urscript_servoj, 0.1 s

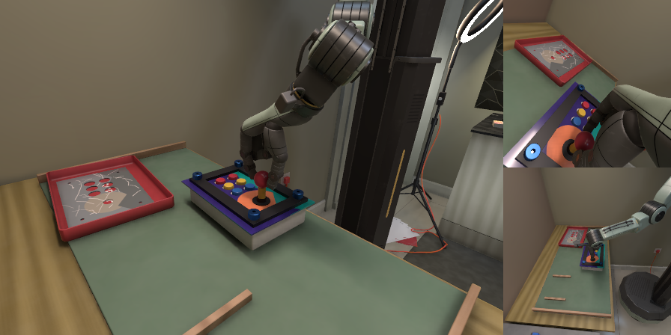R joints -56 32 56 -33 -105 115, 484 386 923, -1 0 -100, 46 -89 0, 18, tips 19 30 149, 20 82 150, 9 53 76, -13 51 68. Torso joints 813. Base. Camera 648 860 1166, -26 -87 -41, -96 27 3
servoj([-0.9706, 0.5640, 0.9688, -0.5739, -1.8337, 2.0001])
rq_move(215)
set_thumb([0.019, 0.030, 0.149])
set_index([0.020, 0.082, 0.150])
set_middle([0.009, 0.053, 0.076])
set_ring([-0.013, 0.051, 0.068])
set_torso([0.813])
set_base([0.000, 0.000, 0.0000])

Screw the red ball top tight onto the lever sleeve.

servoj([-0.9865, 0.4297, 1.1912, -0.6406, -1.7166, 1.6820])
rq_move(204)
set_thumb([0.018, 0.026, 0.148])
set_index([0.019, 0.086, 0.150])
set_middle([0.009, 0.053, 0.079])
set_ring([-0.013, 0.050, 0.070])
set_base([0.000, 0.000, -0.0002])
